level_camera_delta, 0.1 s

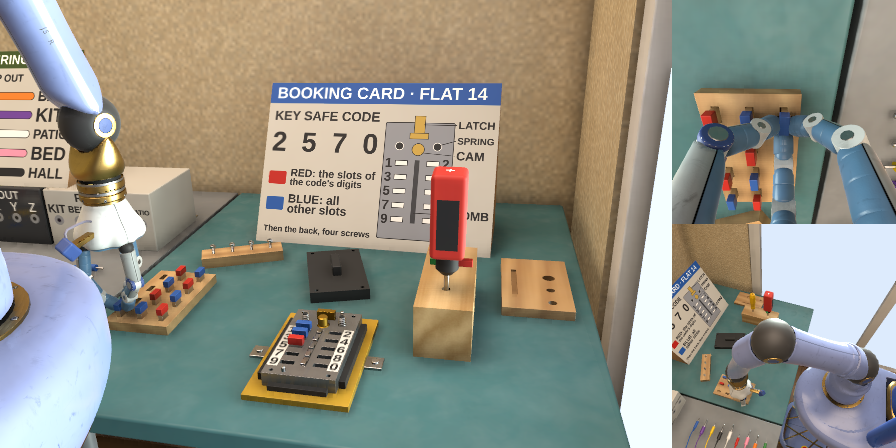R -317 403 783, 0 100 0, -73 0 68, 4, tips 0 -11 146, 9 6 146, -7 3 144. Base. Camera 1197, -1 36 93, 100 4 0

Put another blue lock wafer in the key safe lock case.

R500500500500500500496t500507496i491493494m506498497
